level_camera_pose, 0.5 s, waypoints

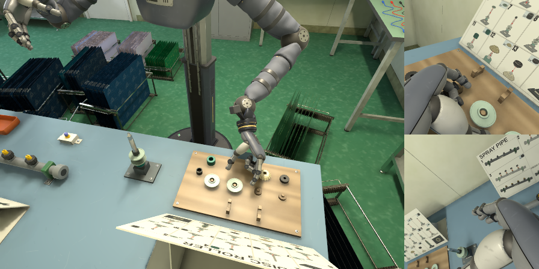R -449 241 649, 78 44 -45, -60 33 -73, 96, tips 15 -12 123, 21 106 124, 4 106 125, -13 107 122, -28 104 102. L 95 629 418, -49 67 -56, -75 0 66, 51, tips 15 -2 125, 15 -92 125, 7 -43 74, -10 -41 66, -22 -39 60. Base. Camera 676, -3 73 69, 100 4 0
R388560412578544455440533427096t500500500i500500500m500500500r500500500l500500500 L524657355451567444425500566051t500500500i500500500m500500500r500500500l500500500 B500500500

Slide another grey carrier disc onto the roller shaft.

L521662351451567444425500566045t500496500i500507500r500500499
